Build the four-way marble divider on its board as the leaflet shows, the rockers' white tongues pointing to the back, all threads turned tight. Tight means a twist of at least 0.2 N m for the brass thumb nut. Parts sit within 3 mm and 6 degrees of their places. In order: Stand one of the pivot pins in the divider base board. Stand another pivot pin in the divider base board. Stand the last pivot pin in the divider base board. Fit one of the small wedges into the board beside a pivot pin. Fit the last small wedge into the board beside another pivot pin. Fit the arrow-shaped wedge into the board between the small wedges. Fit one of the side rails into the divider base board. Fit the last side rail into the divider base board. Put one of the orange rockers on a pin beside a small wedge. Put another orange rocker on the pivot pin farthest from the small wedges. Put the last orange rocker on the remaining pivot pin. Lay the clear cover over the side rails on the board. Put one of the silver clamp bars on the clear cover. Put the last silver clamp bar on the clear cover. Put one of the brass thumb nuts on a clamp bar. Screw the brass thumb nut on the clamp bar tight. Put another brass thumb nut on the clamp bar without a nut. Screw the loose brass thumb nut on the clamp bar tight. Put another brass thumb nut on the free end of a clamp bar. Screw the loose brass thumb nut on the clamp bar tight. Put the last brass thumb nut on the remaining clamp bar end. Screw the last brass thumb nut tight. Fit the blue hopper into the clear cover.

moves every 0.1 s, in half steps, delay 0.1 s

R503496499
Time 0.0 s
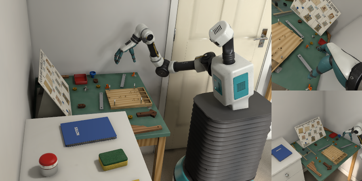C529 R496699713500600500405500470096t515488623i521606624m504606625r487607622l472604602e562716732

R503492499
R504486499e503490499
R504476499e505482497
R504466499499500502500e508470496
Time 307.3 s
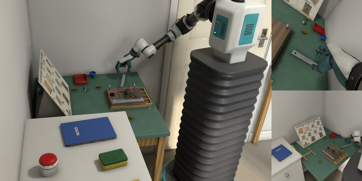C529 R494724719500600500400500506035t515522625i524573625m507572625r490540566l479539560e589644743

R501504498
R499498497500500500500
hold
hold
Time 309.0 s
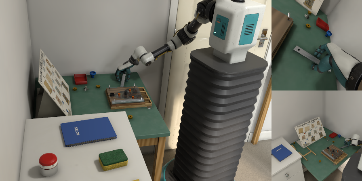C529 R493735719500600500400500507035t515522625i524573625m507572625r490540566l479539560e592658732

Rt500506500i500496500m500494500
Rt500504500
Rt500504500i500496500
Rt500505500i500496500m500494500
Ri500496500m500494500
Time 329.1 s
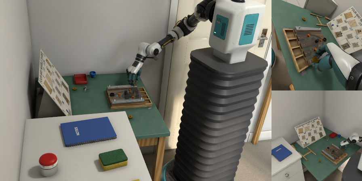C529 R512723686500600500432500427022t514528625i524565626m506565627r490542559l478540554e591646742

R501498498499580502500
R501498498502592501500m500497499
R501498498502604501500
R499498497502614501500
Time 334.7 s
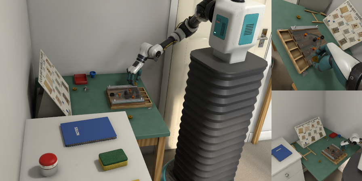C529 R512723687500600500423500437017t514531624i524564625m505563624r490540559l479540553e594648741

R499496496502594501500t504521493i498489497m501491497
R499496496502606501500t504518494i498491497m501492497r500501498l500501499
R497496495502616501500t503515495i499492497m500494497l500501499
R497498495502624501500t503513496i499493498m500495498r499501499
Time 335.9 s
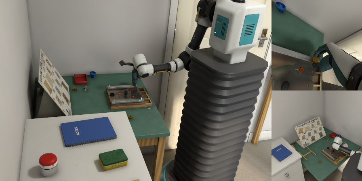C529 R512723686500600499507501600018t513529624i523563625m505563625r490543556l478542551e589679682

Rt505521493i499492498
hold
Rt504518495i499493498
R497496501500492500500t502507498i500497499m500497499
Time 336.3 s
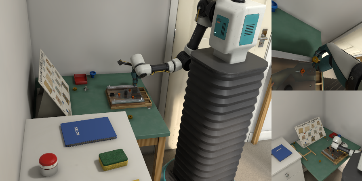C529 R512723686500600500512500599018t514530624i523564625m505563625r490543556l478542551e586679681

R497496501500480500500t500499500i500501500m500501500
R497496501500444500500t500497500i500503500m500503500
R500496500500404500500
R503498499500380500500i500501500
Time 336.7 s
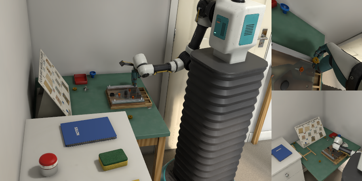C529 R511723686500600499487501599024t513526624i523565625m505565625r490543556l478542551e590679683

R504496499502372501500
R503496499502370501500
R503496499499370502500
R501498498499372502500
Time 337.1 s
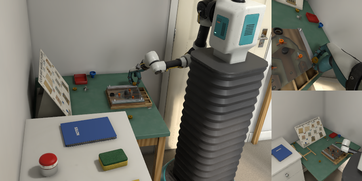C529 R511723686501600501416500555025t514526624i523566625m505566625r490543556l478542551e606678699

R501498496500370500500m500501500r500499502l500499501
R501496496500380500500
R501496496498394499500i500501500r500498503l500499501
R499496496498404499500t501500500m501501500r500498503l500500501
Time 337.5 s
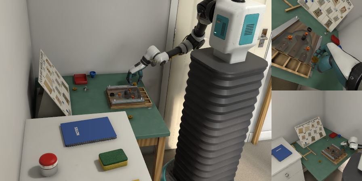C529 R512723686500600501403500474025t514526624i523566625m505566625r490541557l478541552e606663727

R499496497498414499500r500500502l501500502
R499496497497422501500r500500502
R500498500498426499500r500500502
R498498499500426500500r500499503l500500502
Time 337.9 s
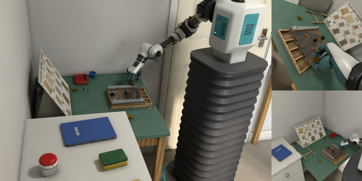C529 R512723686499600500433500426026t515526624i523567625m506567625r490540560l478541554e594649740

R498496499500426500500i500501500r500499503l501498503
R499496497501424498500r500500502l501498503
R499494497499420497500r500500502l501499503
R501494496499408497500l500500502
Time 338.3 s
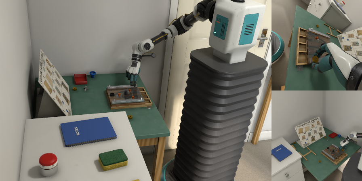C529 R511724686499600501478501403026t515526624i523568625m506567625r490540564l479539557e583645741

R501496496498400499500r500501502
R502496494498426499500l500500501
R501496496499466497500l500500501
hold
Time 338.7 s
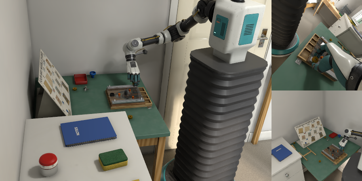C529 R511723686499600499532500405026t515526624i523568625m506567625r490540566l479539559e575653730

hold
R501496498
R501496498502504501500t500504500i500496500m500496500
R501498498502510501500
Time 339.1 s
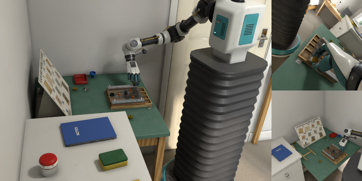C529 R512723686500600499533499406026t515526624i523568625m506567625r490541566l479539559e574654728

R501498498500532500500t500504500m500496500
R500498500500566500500t501505498m500498499
R502498501500592500500t503522493i499491497m500491496r500500498l500500498
R503498499500592500500t505534485i498484494m499486493r500500497l501500497
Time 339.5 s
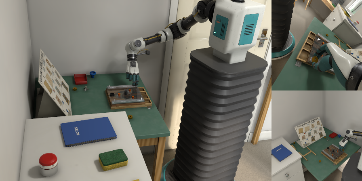C529 R511723686500600500503500400020t514530624i524565625m506564625r490541566l479539559e577650734

R503498497499582502500i498483494m499485493r500500497
R501498496499576502500t506531487i497482494r500500497l501501497
R501496496499574502500t506528488i497483494m500486494r500500497
R502496494500572500500t506526490i497485495m500487495r500500497l500501498
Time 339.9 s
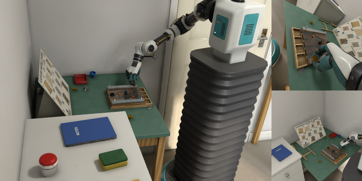C529 R511723687500600500449500414016t513532623i524564625m506563624r490540562l479540555e586644742

R502496494500574500500t506522491i498488496m500490496r500500497l500500498
R499496496502576501500t506519493i498489497m499491497l500500498
R499496496501586503500t505517494i499491497m499493497r500501497l500501498
R499496496501596503500t504515496m500494498
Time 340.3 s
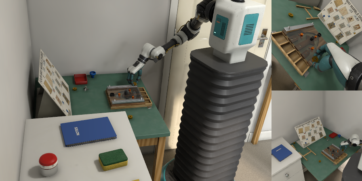C529 R512723687501600500413501450017t515531624i523565625m506562624r490540559l479540553e598652738

R499498496502606501500t503514496m500495498l500501499
R497498495502618501500r500501499l500501499
R497498497502628501500i498492498
R497496497502628501500t504516495i498492498
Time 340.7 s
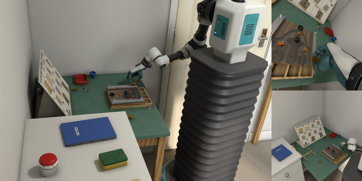C529 R512723686500600499403500523018t514531624i524564625m506562624r490542557l478542551e609669718

R497496497503628499500t504518495i498491498m500494498r499501499
R497498497503630499500
R497498497503630499500
R497496497503630499500t503517495i499493498m500496499
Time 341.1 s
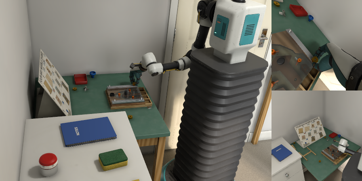C529 R512723686500600499455501589018t514530624i523564625m506561624r490543556l478542551e602679692

R496496499503604499500t504515496m500497499
R498496499503556499500t504514496i500494498m500498499
Rt505512497i500495499
R500496500501504498500t506511497i500496499
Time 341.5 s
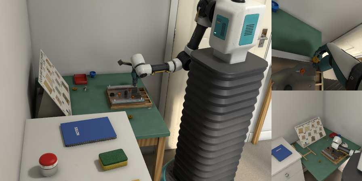C529 R512723686500600500511500599018t513530624i523563625m506562625r489543556l478542551e587679681

Rm500498499
hold
R498496499500498500500t503508498i499497499
R498496499500490500500t501503500i500499500m500499500
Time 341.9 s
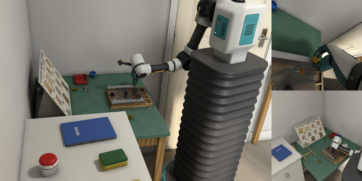C529 R512723686500600500512500599019t514529624i524564625m506562625r489543556l478542551e586679681

R498496499500474500500t500499500i500501500m500501500
R498498499500436500500t500497500i500503500m500503500
R498498499500398500500i500503500m500504500
R503498499502378501500m500502500
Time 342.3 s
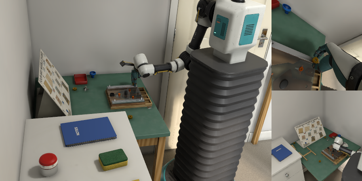C529 R511723686500600499483501599024t514526625i524566625m506565625r489543556l478542551e591679683

R504496499502372501500
R504496499500372500500
R501496498499370502500
R499498497499370502500m500501500r500499502l501498502
